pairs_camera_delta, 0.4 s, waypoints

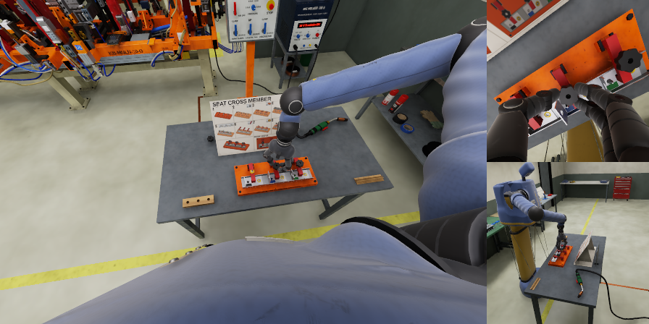R 163 12 853, 0 53 85, 90 38 -24, 24, tips 0 -25 176, 15 20 177, -15 22 177. Base. Head -8 58. Camera 841, 0 -53 -85

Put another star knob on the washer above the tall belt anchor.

position x=-1 y=+1 z=+1 rotation rx=+0.1 ry=+23.7 rz=+38.4 grip=-14 thumb thumb_x=+0 thumb_y=+19 thumb_z=-7 index index_x=+0 index_y=-14 index_z=-5 middle middle_x=+0 middle_y=-16 middle_z=-6 | base forward=+0 left=+0 turn_left=+0.0 | head pan=+0.8 tilt=-0.3
